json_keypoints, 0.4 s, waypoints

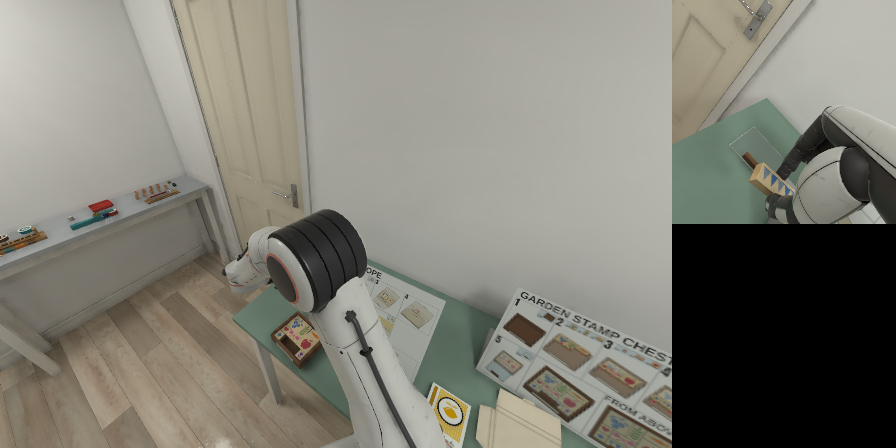R 665 107 141, 9 -20 -98, 76 -62 20, 10, tips 22 44 176, 22 87 178, 10 64 89, -14 61 80, -31 59 72. Base. Camera 26 132 844, 78 -24 -57, -29 -96 0
{"arm": {"points": [654.2, 131.5, 258.0, 653.4, 116.5, 138.1, 675.8, 98.2, 143.8], "thumb": [21.5, 44.3, 176.5], "index": [21.9, 86.6, 178.3], "middle": [9.6, 63.6, 89.0], "ring": [-14.3, 61.0, 79.7], "little": [-31.1, 59.2, 72.2]}, "base": [0.0, 0.0, 0.000]}

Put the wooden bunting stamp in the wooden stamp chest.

{"arm": {"points": [568.0, 158.0, 213.6, 546.5, 147.2, 95.6, 558.2, 131.0, 96.7], "thumb": [22.5, 54.5, 174.4], "index": [23.2, 76.2, 175.3], "middle": [9.5, 63.6, 88.9], "ring": [-14.5, 61.4, 79.3], "little": [-30.3, 58.8, 72.3]}, "base": [0.1, 0.0, 0.000]}
